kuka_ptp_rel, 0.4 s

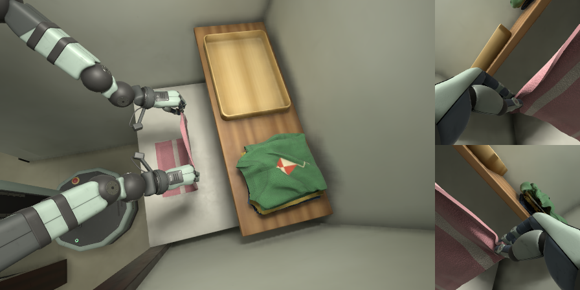R joints 122 0 25 88 19 25 0, 671 -71 314, 37 10 -92, 93 0 37, 0, tips 12 30 105, 15 42 105, 2 39 106, -11 38 103. L joints 116 20 41 90 30 31 -22, 670 149 312, 37 2 -93, -93 -2 -37, 0, tips 17 -29 106, 14 -42 105, 4 -39 105, -11 -38 103. Torso joints 844. Base. Camera 657 -197 965, 16 29 -94, 97 -22 10

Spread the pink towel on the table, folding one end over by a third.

R: PTP_REL {A1 3.25, A2 1.06, A3 0.69, A4 8.56, A5 1.91, A6 4.69, A7 2.52}
L: PTP_REL {A1 1.79, A2 2.26, A3 1.50, A4 8.14, A5 3.86, A6 4.80, A7 3.01}
SET_torso({t1 -0.8})
SET_base({forward 28.9, left 2.8, turn_left -0.01})
